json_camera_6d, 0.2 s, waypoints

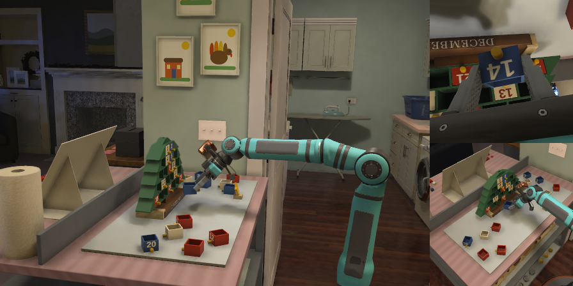R -78 180 1746, -70 71 5, 12 19 -97, 50. Base. Camera 638, 2 -98 -19
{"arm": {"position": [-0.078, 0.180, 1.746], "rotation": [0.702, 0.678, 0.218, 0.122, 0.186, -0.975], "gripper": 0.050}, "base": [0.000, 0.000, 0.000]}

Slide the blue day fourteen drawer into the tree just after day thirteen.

{"arm": {"position": [-0.128, 0.156, 1.780], "rotation": [0.685, 0.728, 0.000, -0.198, 0.187, -0.962], "gripper": 0.044}, "base": [0.000, 0.000, 0.000]}
